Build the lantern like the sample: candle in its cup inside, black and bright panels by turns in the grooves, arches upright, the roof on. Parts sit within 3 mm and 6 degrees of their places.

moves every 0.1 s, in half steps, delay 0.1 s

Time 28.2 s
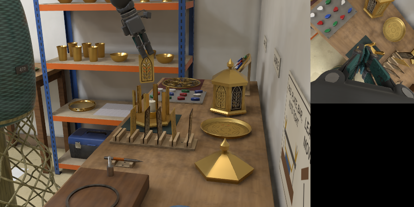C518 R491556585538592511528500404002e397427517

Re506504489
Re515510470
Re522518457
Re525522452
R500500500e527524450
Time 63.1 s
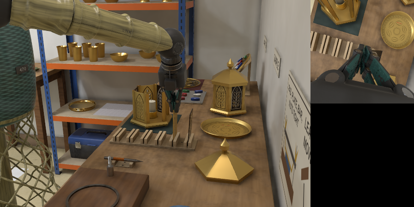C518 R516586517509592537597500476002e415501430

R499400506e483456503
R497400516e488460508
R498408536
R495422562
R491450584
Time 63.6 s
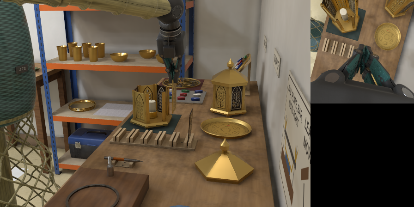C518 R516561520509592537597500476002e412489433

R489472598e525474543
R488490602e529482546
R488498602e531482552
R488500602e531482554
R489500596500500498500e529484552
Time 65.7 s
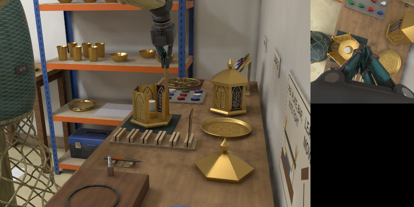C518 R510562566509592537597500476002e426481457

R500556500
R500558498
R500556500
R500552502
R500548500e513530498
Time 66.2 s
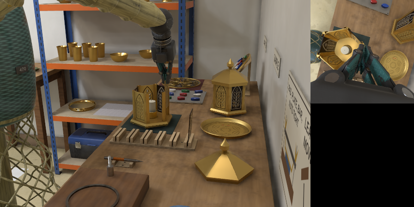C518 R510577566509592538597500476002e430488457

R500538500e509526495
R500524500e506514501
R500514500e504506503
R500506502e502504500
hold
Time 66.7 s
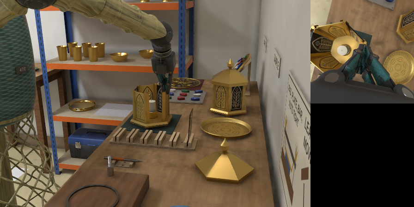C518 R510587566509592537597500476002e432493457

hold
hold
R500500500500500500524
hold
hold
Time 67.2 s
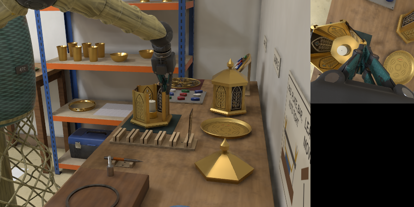C518 R510587566509592537597500476006e432493457

R500500502
R500490498
R504470490
R512458466
R522462433
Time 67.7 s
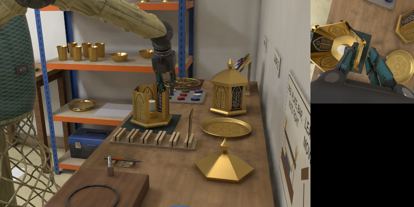C518 R511584565509592538597500476030e431492457

R530478408
R534492398
R534500398e476532449
R532500398500498500500
R534502396
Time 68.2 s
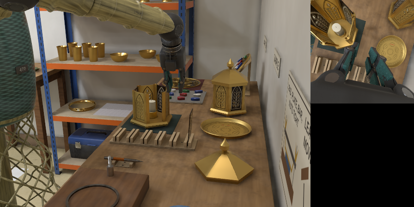C518 R519579542509592538597500476030e424495445

R534504400
R529510414500500500500
R522518433e492528478
R514524456
R508526479
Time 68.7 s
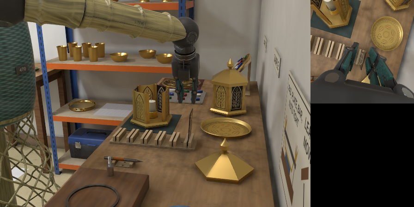C518 R527581517509592538597500477030e420502436

R503516494
R500508500
hold
hold
hold
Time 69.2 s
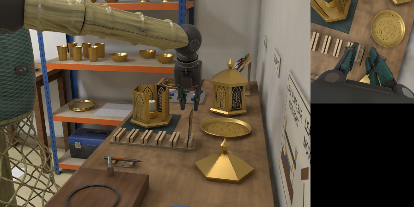C518 R528585514509592538597500477030e420504435

R498512502
R495524503500502500500
R498526502
R500520500
R500510500
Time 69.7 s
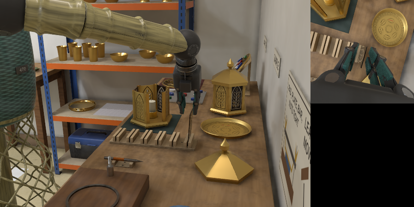C518 R528589514509592538597500476030e420505435

hold
hold
R500500502500500500470
hold
hold
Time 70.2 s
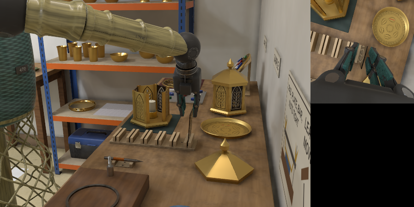C518 R527591514509592538597500476025e421506435

hold
hold
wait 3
R500476500e496494497
R500448500e492480499
R498418500e488464500
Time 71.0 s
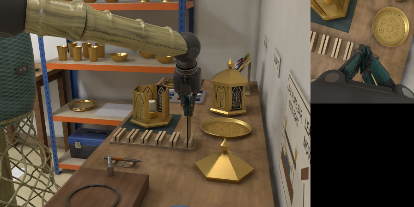C518 R528589514509592538597500476002e420506435

R498402502500504500500e486456502
R497398506500514500500
R492408513500526500500
R486424522500534500500
R481440529500538500500e476434512
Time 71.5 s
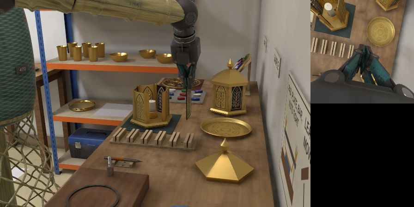C518 R527565515513592537594500466002e415492435

R475458536500538500500e477438514
R472470544500538500500e480434523
R467480549500538500500e482430533
R464488553498538500500e483428540
R464494555500538500500
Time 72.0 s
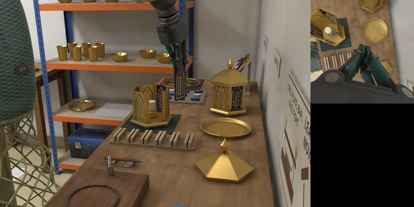C518 R520554526526592530576500435002e409473441

R464498553500538500500
R464498553500540500500
R464496553500540500500
R462496556500538502500e487426587
R459500558500536502500e488432593
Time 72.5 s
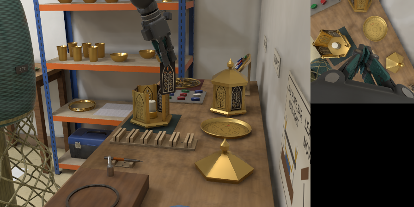C518 R510554540535592519548500412002e405452458

R462502556498528500500e489444583
R467504551498516500500e493460566
R475508536500506500500e497478542
R484510520502502500500e500490522
R493506507e501498506
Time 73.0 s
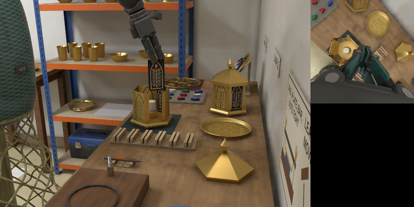C518 R500555554538592511528499404002e403439478

Re502502500
hold
hold
R500504500502502500500
R502508500504502501500
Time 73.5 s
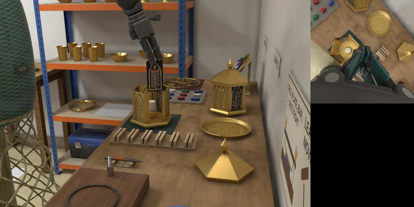C518 R500556555537592511528500404002e403439479

R502514500
R500518498
R498524500
R498532502e514508511
R500544502e520512514
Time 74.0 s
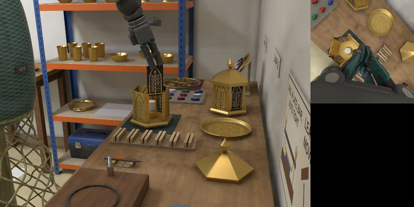C518 R500561555537592512527502404002e404440479

R500552500e523512520
R500556500e524512527
R500558500e525512529
R500558500e525512531
R500554500e523512532
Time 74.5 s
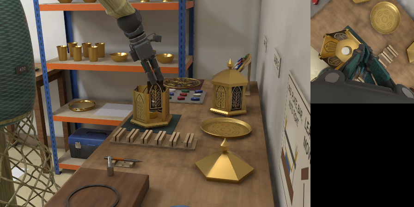C518 R500576555537592513527502404002e411444485

R500546500e521510530
R500536500e518508525
R500526498e511506518
R500516498e506504511
Re503502507
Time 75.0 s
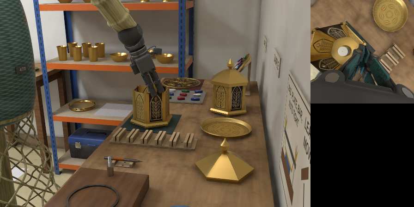C518 R500587555537592513528502404002e416446492

hold
hold
R500500498500502500524
hold
hold
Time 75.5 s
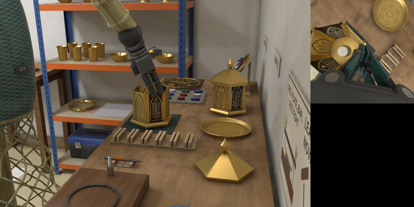C518 R500587555537592513527502404006e416446493

hold
hold
hold
R501490496
R506474489e490500466
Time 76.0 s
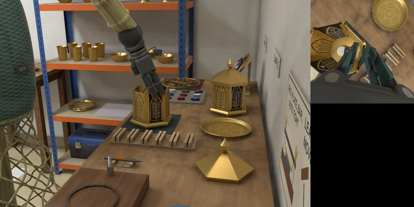C518 R500587555537592512527502404030e416446493

R520466467498498502500e491512434
R535470439497494504500e496532406
R546482421497490506500e501552392
R550496411494486509500e506568394
R552500412494482513500
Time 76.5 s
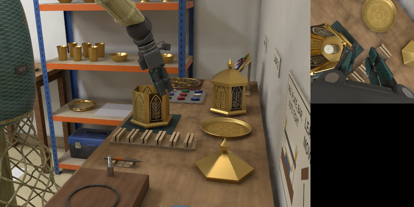C518 R508580541534593512532501405030e415452474

R554500410491480515500
R552500412492480513507
R552500412492480513500e514560454
R552500412490480512508e518560465
R554500410490480512500
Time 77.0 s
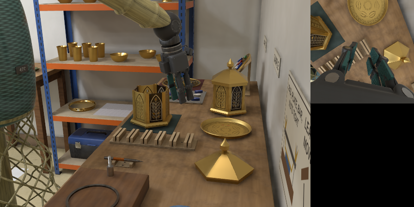C518 R523580516519598510549499413040e418471454

R554500412492480513505
R552498412492480513500
R552502412490480512500e530550505
R554506412490480512500e532552512
R554514414490484510500e536554516
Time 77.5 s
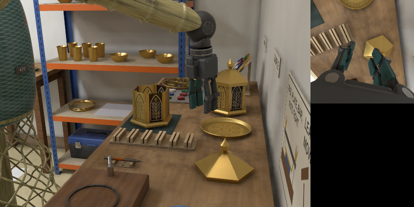C518 R538581491505600504565500424047e425485451

R551520418493488507500
R542530432495492503503
R531538453496496501500
R517536474
R508528491
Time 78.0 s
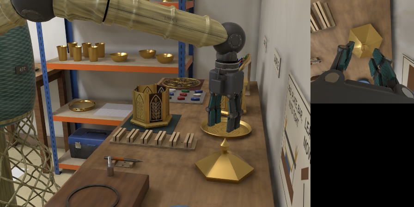C518 R549589473499600501571501430050e433500455

R502516498
R502508500
hold
hold
hold
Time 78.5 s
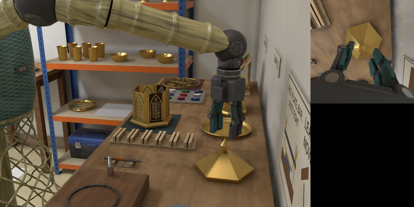C518 R550592472500600500571500430050e434503456

hold
R500524500
R500548498
R500554498e505532495
R500542498
R498528500
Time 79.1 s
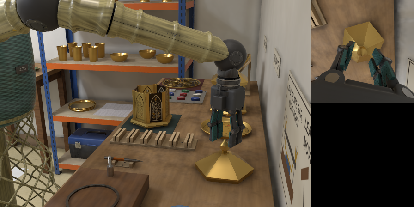C518 R550600472500600500571500430050e435507455

R500518502
R500510502
R500504500
hold
R498498500500500500460
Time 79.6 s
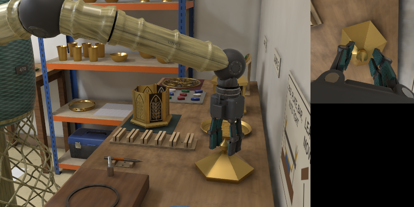C518 R550605472500600500571500430050e436509455

R500500502500500500460
R500500500500500500460
R500500500500500500461
hold
hold
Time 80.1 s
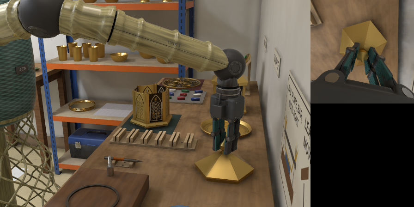C518 R549605472500600500571500430025e436509455

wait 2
R500476502
R500452502
R500420502
R497400504500502500500e484454497
R494390511500506500500e482450497
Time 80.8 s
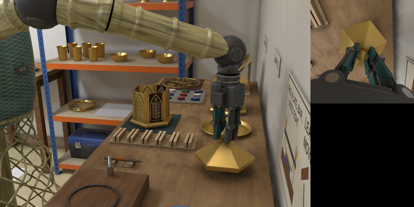C518 R549593472500600500571500430025e435504456

R488396522500508500500e481442503
R479404541500512500500
R468416557500514500500
R459440574500514500500
R453462585500516500500e478446508
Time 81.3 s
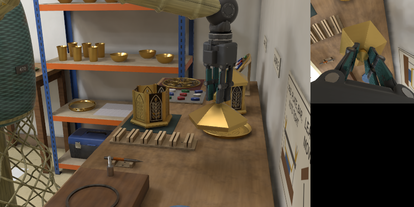C518 R544568482501600500563499423025e429487456

R449482593502516502500
R449494595502516502500
R449498597500516500500
R447498596500514500500e490462523
R447498596500514500500e492468523
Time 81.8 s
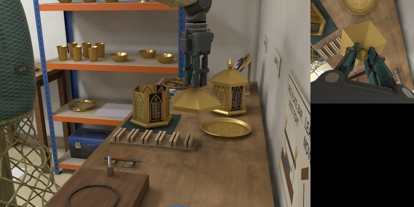C518 R530565507501600499551499414025e424473460

R449498595502516500500
R449500595502516500500
R449498597500516500500
R449498597500516502500e498466546
R449498597500514502500e500472545
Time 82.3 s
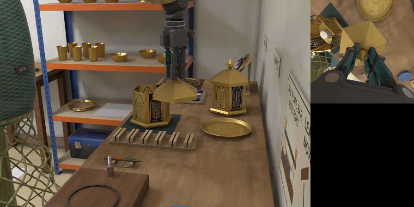C518 R515565533501600499538499408025e421463470

R449498593500514500500
R449498595502512500500
R449496595502510500500
R452500591500506500500e501480551
R461502574
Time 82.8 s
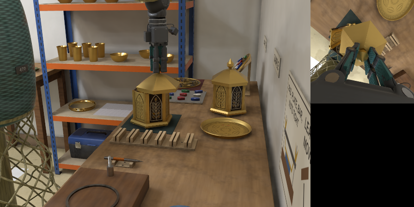C518 R501565558500600500527500404025e421455484

R470504556
R480506535
R488508520
R496506510
hold
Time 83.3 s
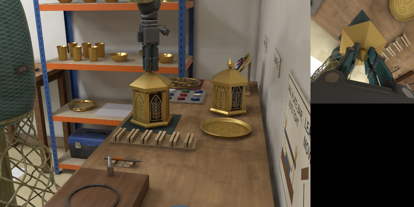C518 R495567570500600500527500404025e421452492

hold
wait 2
R500500498
R500506498502500502500
R500510498
R500512500
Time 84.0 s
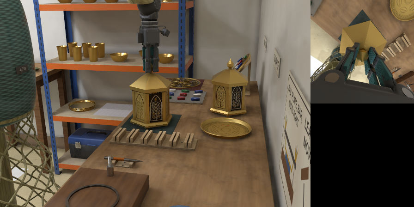C518 R495568570499600500527500404025e422453492

R500514502
R500512502
R500506500
hold
hold
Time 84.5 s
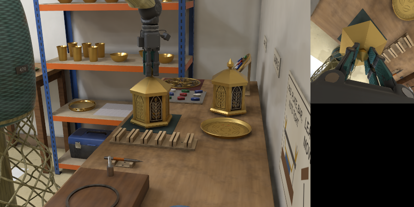C518 R495571570499600501527501404025e423454493

hold
R500500500500500500511
hold
hold
hold
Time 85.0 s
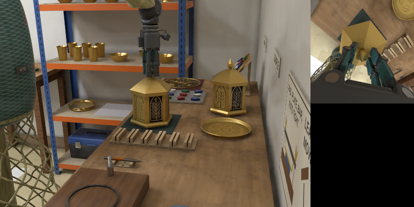C518 R495571570499600501527501404036e423454493

R498490502
R498472502e492492490
R496448499e482484487
R492428497e472472487
R473422493e459462481
R446432486
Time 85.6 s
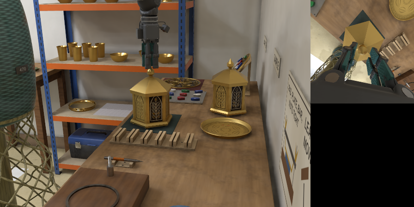C518 R494561569499600501527501404036e420451490

R423454478
R415474475
R423490478e453472465
R440498485e467482470
R457502488
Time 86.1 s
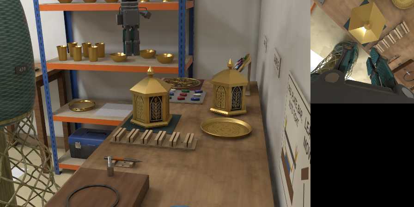C518 R476550564500600501527501404036e405439482

R471502491
R483500495
hold
hold
hold
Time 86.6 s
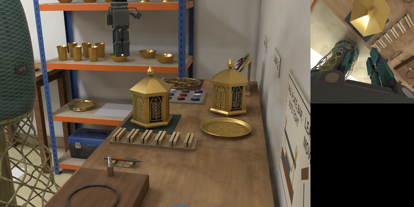C518 R469550562499600500527501404036e400437479

hold
hold
hold
hold
hold
